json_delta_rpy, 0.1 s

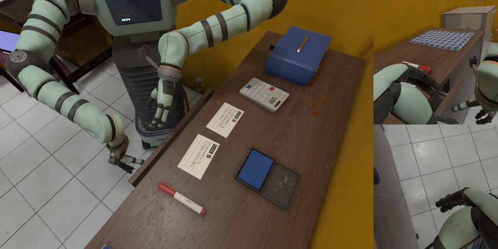R 635 -74 700, 28 61 -74, -15 -73 -66, 81, tips 9 -9 103, 18 89 104, 3 90 105. L 564 12 886, 11 -60 -79, -98 -18 0, 50, tips 13 -8 105, 18 -70 106, 3 -70 105. Camera 899 78 1313, -55 6 -83, 16 99 -4

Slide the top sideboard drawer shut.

{"right": {"position": {"x": 6.5, "y": 7.1, "z": -0.2}}}
